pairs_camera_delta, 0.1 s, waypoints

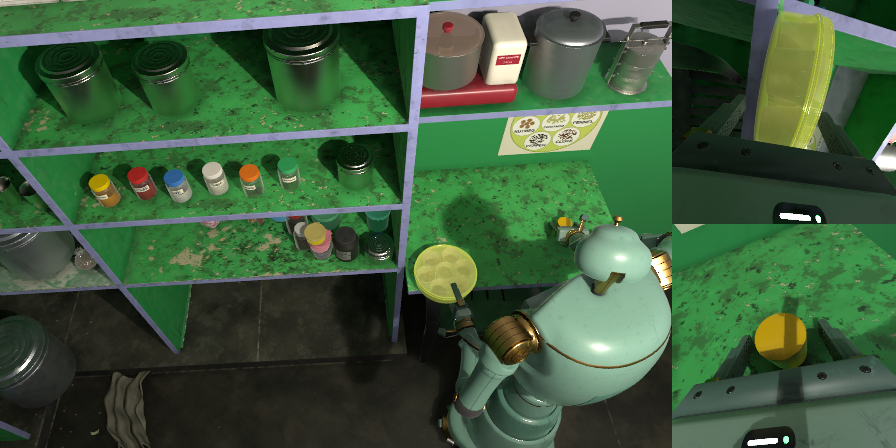R 919 3 2095, 6 -38 92, 100 2 -6, 90. L 437 261 1948, -20 -79 58, -6 -58 -81, 100. Base. Camera 1800, -6 -57 -82

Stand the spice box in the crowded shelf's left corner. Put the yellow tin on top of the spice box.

R: position x=+0 y=+0 z=+0 grip=-43 | L: position x=+0 y=+1 z=+0 rotation rx=-0.1 ry=-0.4 rz=+0.2 grip=-46
